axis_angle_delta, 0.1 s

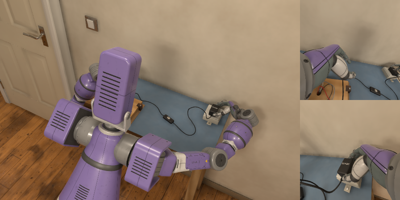R 643 -313 69, -10 77 -63, 99 9 -5, 56, tips 17 11 124, 24 81 125, 7 81 125, -10 44 56. L 512 127 195, 21 -74 -64, -96 -27 0, 20, tips 15 -22 124, 15 -71 125, 7 -43 74, -10 -40 66. Base. Camera -457 -426 1202, 63 30 -72, 46 -89 3

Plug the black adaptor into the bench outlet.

right position: -0.1 0.1 0.2; rotation: -0.14 0.79 0.59 0.2; gripper: 4.3; thumb: 0.0 -0.1 0.0; index: 0.0 0.1 0.0; middle: 0.1 0.0 0.0; ring: 0.0 0.0 0.0
left position: 0.0 0.0 0.0; gripper: 2.0; thumb: 0.0 -0.1 0.0; index: -0.1 0.0 0.0; middle: 0.0 0.0 0.0; ring: 0.0 0.0 0.0
base: 0.0 0.0 0.0
